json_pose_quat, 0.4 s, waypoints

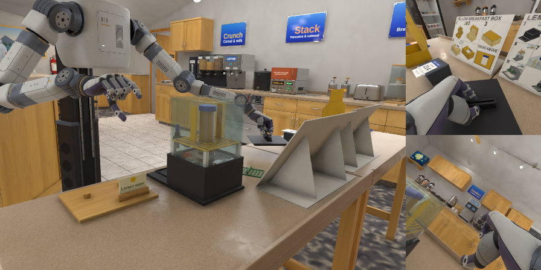R 517 -346 1076, 75 -4 -66, 66 -3 75, 48, tips 15 4 124, 15 90 126, 6 44 74, -10 40 66, -22 39 60. L 735 406 875, 34 -43 -84, -78 -63 1, 1, tips 15 -36 123, 19 -58 125, 6 -45 63, -10 -43 56, -22 -42 51. Camera 1012 -919 1174, -42 88 -23, 90 44 4
{"right": {"position": [0.517, -0.346, 1.076], "rotation": [0.302, 0.660, 0.627, 0.284], "gripper": 0.048, "thumb": [0.015, 0.004, 0.124], "index": [0.015, 0.090, 0.126], "middle": [0.006, 0.044, 0.074], "ring": [-0.010, 0.040, 0.066], "little": [-0.022, 0.039, 0.060]}, "left": {"position": [0.735, 0.406, 0.875], "rotation": [0.125, 0.866, -0.412, 0.255], "gripper": 0.001, "thumb": [0.015, -0.036, 0.123], "index": [0.019, -0.058, 0.125], "middle": [0.006, -0.045, 0.063], "ring": [-0.010, -0.043, 0.056], "little": [-0.022, -0.042, 0.051]}}

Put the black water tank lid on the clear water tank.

{"right": {"position": [0.516, -0.346, 1.090], "rotation": [0.302, 0.660, 0.626, 0.284], "gripper": 0.047, "little": [-0.021, 0.039, 0.060]}, "left": {"position": [0.735, 0.406, 0.889], "rotation": [0.125, 0.865, -0.413, 0.255], "gripper": 0.000, "thumb": [0.021, -0.063, 0.111], "index": [0.022, -0.030, 0.111], "ring": [-0.010, -0.044, 0.055]}}
